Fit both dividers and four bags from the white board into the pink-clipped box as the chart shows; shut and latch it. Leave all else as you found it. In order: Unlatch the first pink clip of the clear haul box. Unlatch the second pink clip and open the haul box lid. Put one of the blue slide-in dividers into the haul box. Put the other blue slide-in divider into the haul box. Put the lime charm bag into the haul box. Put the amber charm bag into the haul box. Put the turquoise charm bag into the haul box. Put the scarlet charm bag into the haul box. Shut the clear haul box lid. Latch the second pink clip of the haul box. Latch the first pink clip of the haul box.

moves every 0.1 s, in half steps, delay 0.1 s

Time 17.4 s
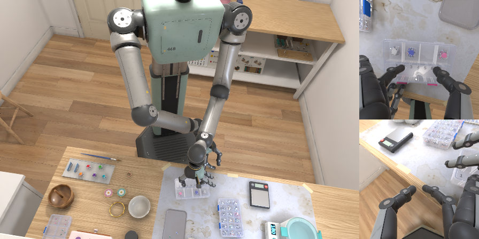C555 R566782377547564439418506443011t500485645i523600632m500514647r477600632e478684385 L536779349502598478401500489061t500539645i523398630m500461646r477398630e565718446

R501506477e492506502 L500526513503498501500
R500504478 L501530515
R500500482 L501534515m500502502
R501490488r500502498 L502536517
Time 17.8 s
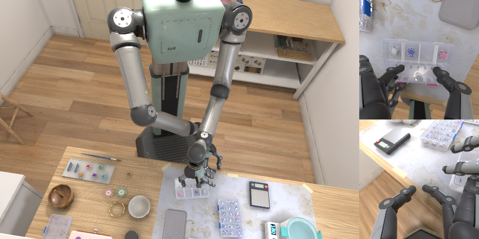C555 R566784373547564439418506443011t500485645i523600632m500514647r477600631e477685385 L536779349502597477401500489061t500539645i523398630m500461645r477398630e565718447

R501482493r500502498 L502538517t500501501
R501476493 L500540518m500503503
R503472494
R504472500
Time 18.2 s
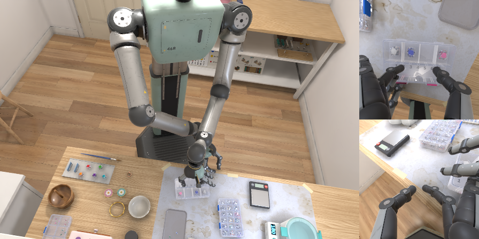C555 R565782372548564440418509444011t500485645i523600632m500514647r477597634e476684384 L536779349503597477401500489061t500539645i523398630m500460646r477398630e565718447

R506472508r500507494 Lt500502501m500504503
R505474518r500507493 Lm500505503
R497482520r500507493 Lt500503501
R473498514r500506494
